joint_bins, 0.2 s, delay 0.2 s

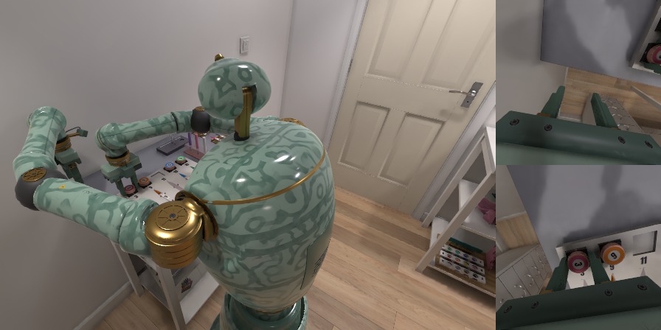R joints 105 -11 -88 60 126 -111 109, 527 114 35, 0 0 -100, -2 -100 0, 37. L joints 109 23 -87 54 131 -119 -19, 667 213 82, 0 0 -100, -100 1 0, 50. Torso joints 206. Base. Camera -169 420 625, 44 -68 -59, -82 -57 3

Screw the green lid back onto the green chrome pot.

128 128 128 129 128 128 128 109 128 128 128 128 128 128 128 116 128 128 128 128
